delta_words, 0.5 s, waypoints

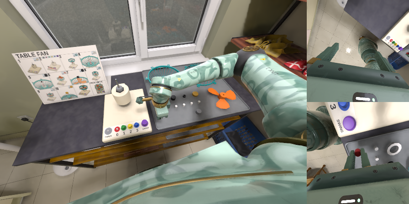R 27 473 249, 0 100 1, -22 -1 98, 18. L -468 170 13, 0 100 0, 82 0 57, 110. Base. Head -18 55. Camera 556, 0 82 58, 100 0 0

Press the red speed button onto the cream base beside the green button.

R left 195 up 16 near 51 tipaway 0 close 18 L right 0 tipaway 0 B500500500
